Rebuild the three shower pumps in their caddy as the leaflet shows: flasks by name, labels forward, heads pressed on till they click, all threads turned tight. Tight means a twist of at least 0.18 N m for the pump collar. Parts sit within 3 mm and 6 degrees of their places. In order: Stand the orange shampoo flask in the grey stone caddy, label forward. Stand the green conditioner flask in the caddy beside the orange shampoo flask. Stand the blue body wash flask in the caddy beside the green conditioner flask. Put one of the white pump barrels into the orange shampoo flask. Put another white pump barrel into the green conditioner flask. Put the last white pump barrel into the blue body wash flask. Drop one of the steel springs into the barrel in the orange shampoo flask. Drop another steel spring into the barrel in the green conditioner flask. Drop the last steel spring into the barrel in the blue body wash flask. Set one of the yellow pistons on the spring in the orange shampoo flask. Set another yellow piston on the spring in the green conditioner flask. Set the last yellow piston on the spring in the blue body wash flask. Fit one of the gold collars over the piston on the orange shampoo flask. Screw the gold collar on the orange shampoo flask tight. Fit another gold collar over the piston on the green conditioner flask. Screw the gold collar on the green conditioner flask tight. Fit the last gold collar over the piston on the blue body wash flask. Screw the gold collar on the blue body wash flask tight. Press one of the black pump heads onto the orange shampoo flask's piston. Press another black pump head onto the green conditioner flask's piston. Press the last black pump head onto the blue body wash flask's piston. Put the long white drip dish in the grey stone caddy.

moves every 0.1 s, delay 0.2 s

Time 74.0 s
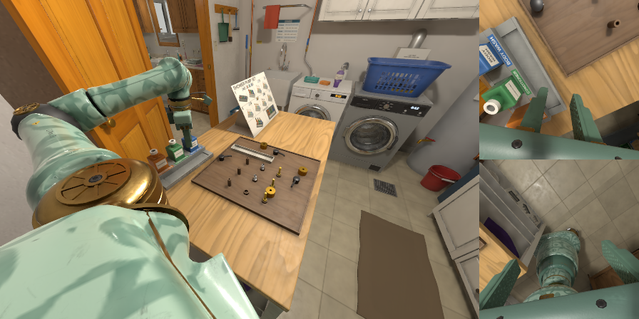C540 R589560255501600500557500418110e603509184 L458581370499600500526500403031e401540324 E555539

L552512493501500499500
L552513494
L552515494
L552517494
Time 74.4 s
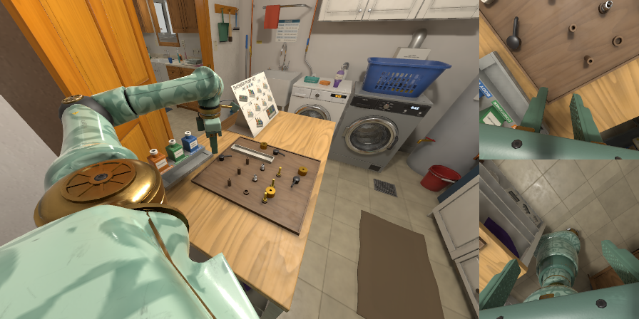C540 R589560255501600500557500418110e603509184 L480586367500600500526500403031e413539336 E555539

L550519494
L547522494
L544525495e538507516
L537530496
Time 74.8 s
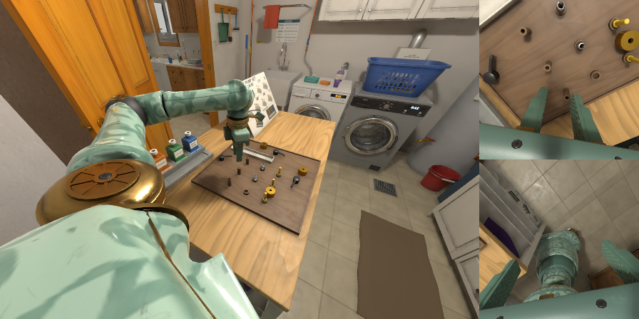C540 R589560255501600500557500418110e603509184 L501593364500600500526500403031e428542346 E555539

L530532497
L517528498
L507519499
L500510500
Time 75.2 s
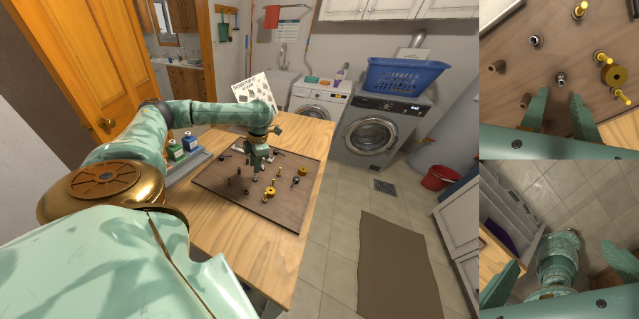C540 R589560255501600500557500418110e603509184 L516606362500600499526499403031e443546352 E555539

hold
hold
hold
L499503500
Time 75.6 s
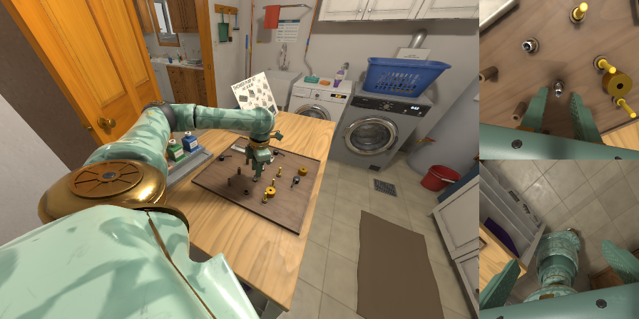C540 R589560255501600500557500418110e603509184 L517610362500600500526500404031e445548352 E555539

L499508500
L499512500
L500512500
L500508500
hold
